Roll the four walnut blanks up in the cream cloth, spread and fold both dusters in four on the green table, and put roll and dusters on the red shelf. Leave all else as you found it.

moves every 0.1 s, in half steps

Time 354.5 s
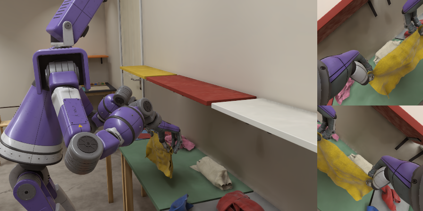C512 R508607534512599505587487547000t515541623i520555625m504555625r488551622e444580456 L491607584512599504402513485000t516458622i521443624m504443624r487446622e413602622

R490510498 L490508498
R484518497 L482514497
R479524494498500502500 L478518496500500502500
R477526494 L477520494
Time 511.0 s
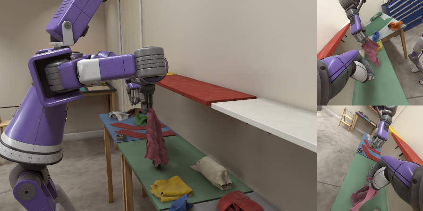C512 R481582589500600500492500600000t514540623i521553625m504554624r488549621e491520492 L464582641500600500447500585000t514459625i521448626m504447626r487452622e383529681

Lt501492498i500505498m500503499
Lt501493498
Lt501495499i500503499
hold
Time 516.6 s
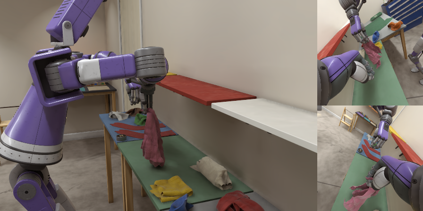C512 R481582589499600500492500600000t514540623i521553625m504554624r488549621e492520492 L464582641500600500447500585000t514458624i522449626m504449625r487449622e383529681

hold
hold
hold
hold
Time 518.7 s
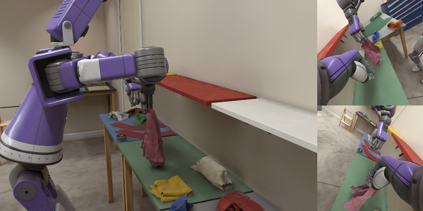C512 R481582589499600500492500600000t514540623i521553625m504554624r488549621e492520492 L464584639502600501448500585000t514459624i522447626m504447625r487447622e382530681

L497546473505506485500t501521501i500479500m500478501r500478500
L497550471505508485500t500516500i499485499m500485500
L496550469507508485500i499491499
L496550465507506483500
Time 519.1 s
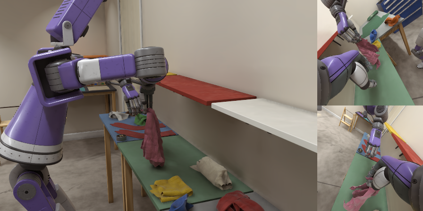C512 R481582589499600500492500600000t514540623i521553625m504554624r488549621e492520492 L463594633513599505452502588038t515480624i521427626m504426625r487425622e382532681

L497548463505506483500t500501500
L495546460505506483500
L495542460507506485500
L494542456507506485500
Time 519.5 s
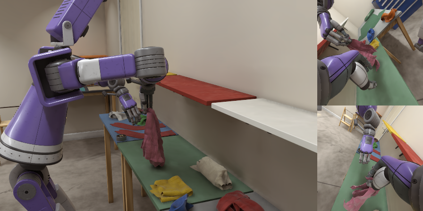C512 R481582589499600500492500600000t514540623i521553625m504554624r488549621e492520492 L463604626525596509456503590040t515481624i521425626m504426625r487425622e383535681

L494540454507504485500
L495536452507504485500
L495534452507504485500
L495534450505506485500
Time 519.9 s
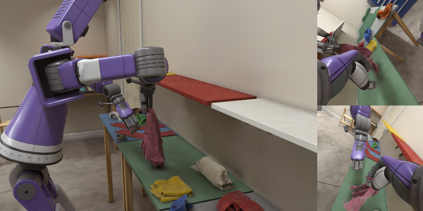C512 R481582589499600500492500600000t514540623i521553625m504554624r488549621e492520492 L462611617534593512459503591040t515481624i521425626m504426625r487425622e388541681

L497534451505504485500
L503530450507504487500
L506526446506504489500e539546485
L510520447504504489500e542544483
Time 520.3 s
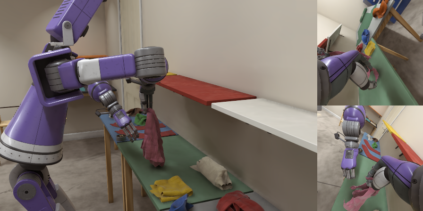C512 R481582589499600500492500600000t514540623i521553625m504554624r488549621e491520492 L463618605544589515463503593040t515481624i521425626m504426625r487425622e395550678

L512516447504502491500
L514514446504502491500
L516510446504502491500
L513510454503502494500
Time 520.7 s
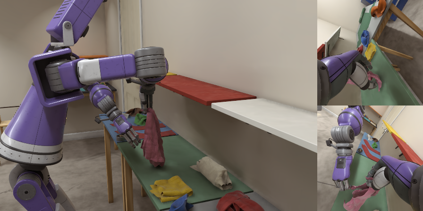C512 R481582589499600500492500600000t514540623i521553625m504554624r488549621e492520492 L466621595549585516464503593040t515481624i521425626m504426625r487425622e404561673

L510506469503502496500
L505504483
hold
L500500500
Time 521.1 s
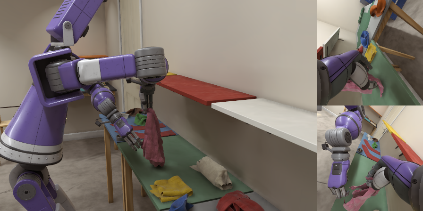C512 R481582589499600500492500600000t514540623i521553625m504554624r488549621e492520492 L468622589551584517465502594040t515481624i521425626m504426625r487425622e408564670

hold
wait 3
L506500501t500497500i500503500m500503500r500503500
L511500504t500495500m500501500
L519502508t500498500m500502500
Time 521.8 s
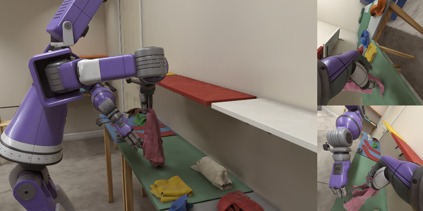C512 R481582589499600500492500600000t514540623i521553625m504554624r488549621e492520492 L468622589551584517465502594037t515479624i521427626m504427625r487426622e408564671

L525502509
L529502510
L527502509
L526502511
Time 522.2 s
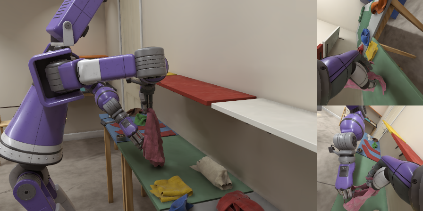C512 R481582589499600500492500600000t514540623i521553625m504554624r488549621e492520492 L474623591551584517465502594035t515478624i521428626m504428625r487428622e410562670

L527502509
L527502509
L527502509
L521502508
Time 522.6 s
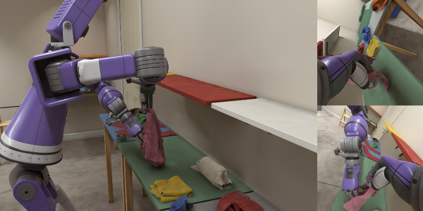C512 R481582589499600500492500600000t514540623i521553625m504554624r488549621e492520492 L480623593551584517465502594035t515478624i521428626m504428625r487428622e413561670

L515502505
hold
hold
L500500500
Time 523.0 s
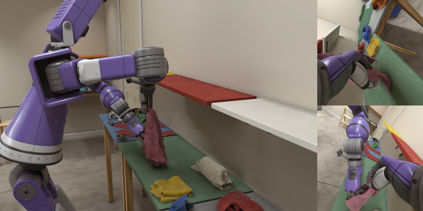C512 R481582589499600500492500600000t514540623i521553625m504554624r488549621e492520492 L482623594551584517465502594035t515478624i521428626m504428625r487428622e414560670

hold
hold
hold
hold
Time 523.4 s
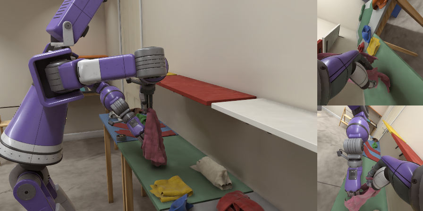C512 R481582589499600500492500600000t514540623i521553625m504554624r488549621e492520492 L482623594551584517465502594035t515478624i521428626m504428625r487428622e414560670

hold
hold
Li500502500m500501500r500501500
Lt500495500i500506500m500505500r500505500
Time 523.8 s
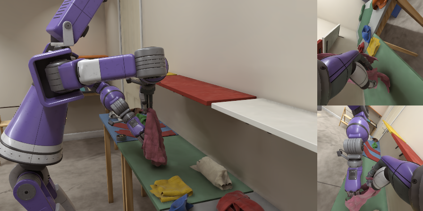C512 R481582589499600500492500600000t514540623i521553625m504554624r488549621e492520492 L482623594551584517465502594035t515478624i521428626m504429625r487428622e414560670

Li500506500
Lt500495500i500506500m500505500r500505500
Lt500496500i500506500m500505500r500505500
Lt500496500i500506500m500505500r500505500
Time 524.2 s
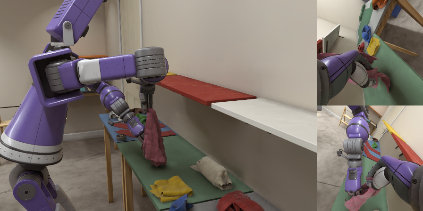C512 R481582589499600500492500600000t514540623i521553625m504554624r488549621e492520492 L482623594551584517465502594022t515472624i521436626m504435625r487434622e414560670

Lt500496500i500507500m500505500r500505500
Lt500496500i500507500m500505500r500505500
Lt500495500i500507500m500505500r500505500
Lt500495500i500507499m500505500r500505500
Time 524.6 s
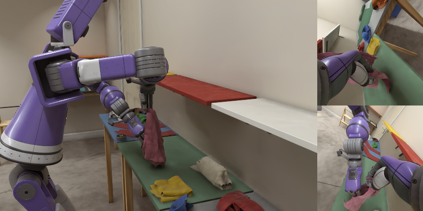C512 R481582589499600500492500600000t514540623i521553625m504554624r488549621e492520492 L482623594551584517465502594010t515467624i521445626m504441625r487441622e414560670

Lt500495500i500507499m500505500r500506500
Lt500495500i500506499m500505500r500506500
Lt500495500i500505499m500506500r500506500
Lt500494500m500506500r500506500
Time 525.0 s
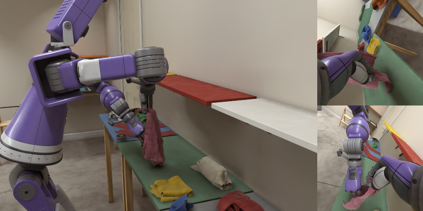C512 R481582589499600500492500600000t514540623i521553625m504554624r488549621e492520492 L482623594551584517465502594000t515464625i522450626m504448626r487448622e414560670

Lt500492500m500506500r500505500
Lt500492498i499505498m500502499
Lt501487496i499507497m500503498
Lt502482494i498509496m501505497
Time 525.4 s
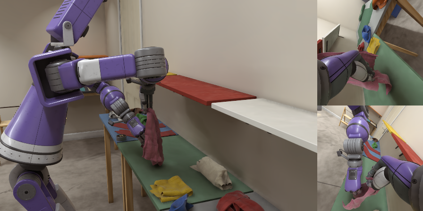C512 R481582589499600500492500600000t514540623i521553625m504554624r488549621e492520492 L482623594551584517465502594000t514463626i521451625m504451626r487453622e414560670

Li499509497
hold
hold
hold
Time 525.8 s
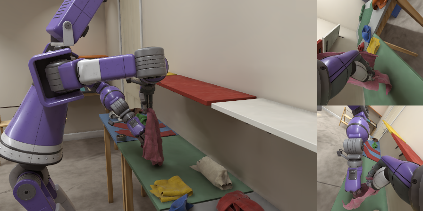C512 R481582589499600500492500600000t514540623i521553625m504554624r488549621e492520492 L482623594551584517465502594000t515462626i523450626m504452626r487453622e414560670

hold
hold
hold
hold
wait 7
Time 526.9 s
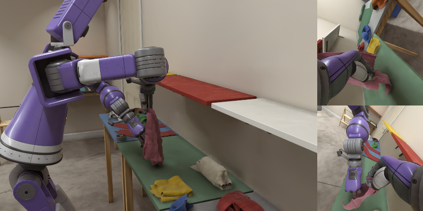C512 R481582589499600500492500600000t514540623i521553625m504554624r488549621e492520492 L482623594551584517465502594000t515462626i523450626m504451626r487453622e414560670

hold
hold
hold
L499498506e501488504
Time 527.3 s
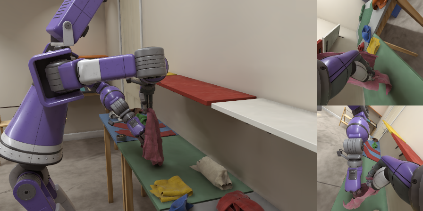C512 R481582589499600500492500600000t514540623i521553625m504554624r488549621e492520492 L482623594551584517465502594000t515462626i523450626m504452626r487453622e414560670

L496496511500500502500e497482507
L492496519
L490494522499500504500
L489492526499500506500
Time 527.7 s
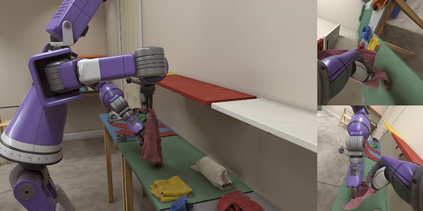C512 R481582589499600500492500600000t514540623i521553625m504554624r488549621e491520492 L480622598550585517465502594000t515462626i523450626m504452626r487453622e412557672

L491492527499500506500
L491492525499500506500
L491490525497500506500
L489488524497500506500
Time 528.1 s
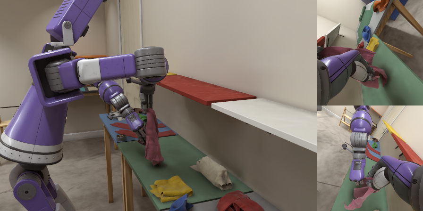C512 R481582589499600500492500600000t514540623i521553625m504554624r488549622e491520492 L478620604546587515465502594000t515462626i523450626m504451626r487453622e409551675

L491486525499500506500
L492486523499500508500
L492484523499500508500
L492486523499500508500
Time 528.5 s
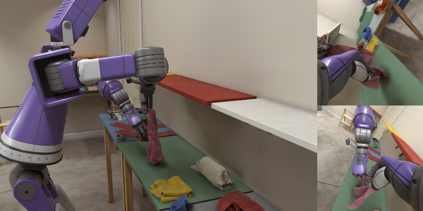C512 R481582589499600500492500600000t514540623i521553625m504554624r488550622e491520492 L476617608542590514465501594000t515462626i523450626m504451626r487453622e406545677

L492486523497500507500
L491484525497500507500
L492484523497500507500
L494488519499500506500
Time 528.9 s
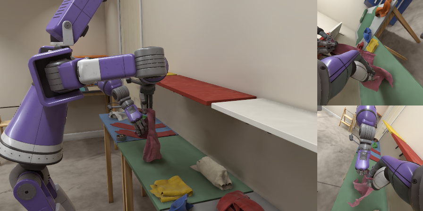C512 R481582589499600500492500600000t514540623i521553625m504554624r488551622e491520492 L474614613538592512465502594000t515462626i523450626m504451626r487453622e403539679

L497492514499500506500
hold
L500498502
hold
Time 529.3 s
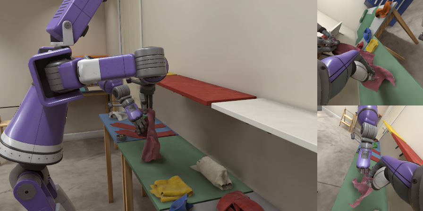C512 R481582589499600500492500600000t514540623i521553625m504554624r488552622e491520492 L474613614535593512465501594000t515462626i523450626m504451626r487452622e402537679

hold
hold
hold
Rt502507498 L497496504500500502500
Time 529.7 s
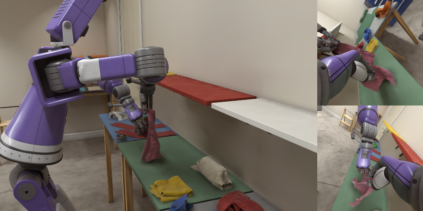C512 R481582589499600500492500600000t514540623i521553625m504554624r488552622e491520492 L474613614535593512465501594000t515462626i523450626m504451626r487452622e402537679

R500500500500498500500i499495498 L496488509499500506500e500478502
L497480516496500509500
R500502500500496500500t502508497 L499476518496500511500
R500502500500496500500 L496474520496502511500
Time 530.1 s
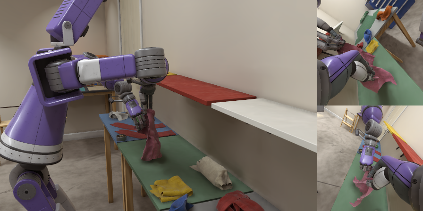C512 R481582589499600500490500599000t514540623i520554625m504554624r488552622e492520492 L473609617529595510466501594000t515462626i523450626m504451626r487452622e402532680

R500502500498496500500 L496472520495502513500
R500500500498494500500 L497470518495500513500
R500502500500494502500 L497470518495500513500
R500502500500496502500 L497472518495500513500
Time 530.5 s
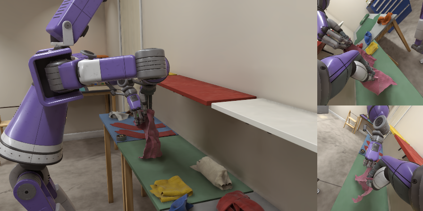C512 R481583589498600500486500599000t514540623i520553625m504554624r488552623e492521493 L471603621520598507466501594000t515462626i523450626m504451626r487452622e399529680

R500502500500496502500 L497472516495502513500
R500502500500494500500 L497470514496502511500
R500504500500492500500 L498468512496500511500
R500504500500492502500 L498468510496500511500
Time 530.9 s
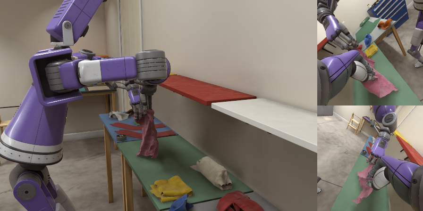C512 R481583589498600499482500598000t514540623i520553625m504554624r488552623e492522493 L471597623512599504467500594000t515462626i523450626m504451626r487452622e398528680

R500504500500494502500 L498468510495500513500
R502504500500494502500 L498468510495500513500
R500504500500492502500r500496498 L498468510495500513500e504484499
R500504500500492502500 L498468510496502511500
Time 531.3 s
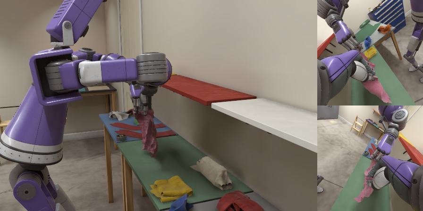C512 R481584590496600499475500597000t514540623i520553625m504554624r487553623e492524494 L470589625502600500468500595000t515462626i523450626m504451626r487452622e399526680

R500502500500494502500 L498470510496500511500
R500502500500494502500 L499474508496500509500
L501480506499500508500
hold
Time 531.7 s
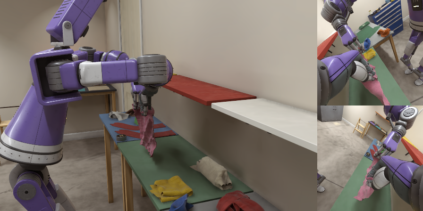C512 R481584590495600499472500596000t514540623i520553625m504554624r487552622e493525495 L469584627495600499469499595000t515462626i523450626m504451626r487452622e401524679

hold
hold
hold
hold
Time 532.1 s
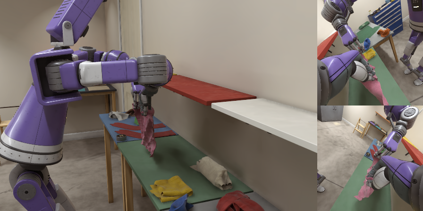C512 R481584590495600499472500596000t514540623i520553625m504554624r487552622e493525495 L469584627495600499469499595000t515462626i523450626m504451626r487452622e401524679

hold
hold
hold
hold
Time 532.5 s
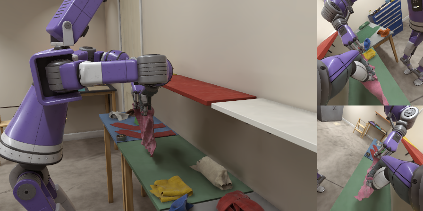C512 R481584590495600499472500596000t514540623i520553625m504554624r487552622e493525495 L469584627495600499469499595000t515462626i523450626m504451626r487452622e401523679

hold
hold
hold
hold
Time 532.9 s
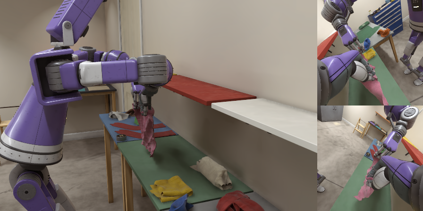C512 R481584590495600499472500596000t514540623i520553625m504554624r487552622e493525495 L469584627495600499469499595000t515462626i523450626m504451626r487452622e401523679

hold
hold
R494506499497500504500 L492504499497500504500
R484512497497500507500 L482510499497498507500
R474518495496500511500 L472518497496498509500
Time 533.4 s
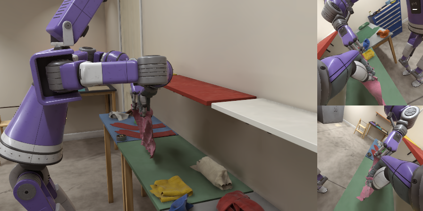C512 R479586589492600497471500596000t514540623i520553625m504554624r487552622e493526495 L467586626491600498468500595000t515462626i523450626m504451626r487452622e400524680

R469520494495502513500 L466522496495500513500
R465524493495502515500 L462524495495500515500
R465526493495500517500e501514504 L462526495493498515500
R467528494495500517500 L464526495493498515500
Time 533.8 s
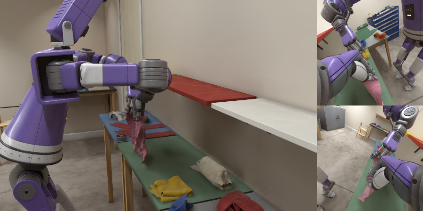C512 R471591588481598493471501596000t514540623i520553625m504554624r487552622e493529496 L459591625481598494468500595000t515462626i523450626m504451626r487452622e398526680

R467530494495502515500 L464530495495500515500
R467532494495502513500 L466532496495500515500
R469532494495500513500 L468532496495498513500e498506500
R471534494495500513500 L470534496495498513500
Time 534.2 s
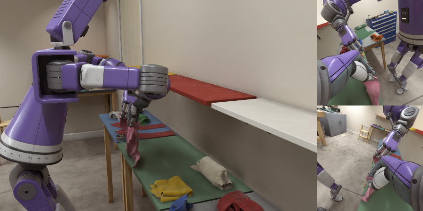C512 R464597587471595490471501596000t514540623i520553625m504554624r487552622e493534497 L452597624471595491468500595000t515462626i523450626m504451626r487452622e398528680

R471536494495500513500 L470536496495500513500
R474538495495502513500 L472538497496500511500
R478538496496502511500 L478538498496500509500
R482540497497500507500 L482540499497498507500
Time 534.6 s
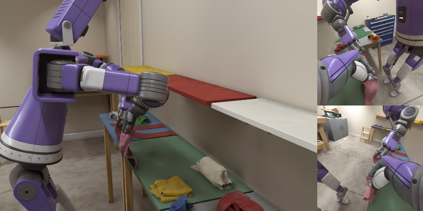C512 R458604586463592488471501596000t514540623i520553625m504554624r487552622e493540499 L446604623463592488469500595000t515462626i523450626m504451626r487452622e398531680

R489542496499500504500 L488540498
R493542497500502502500e499520506 L492542499500498502500
R496542497e499518506 L496542499
R504540501500500498500e499518508 L504542503500500498500
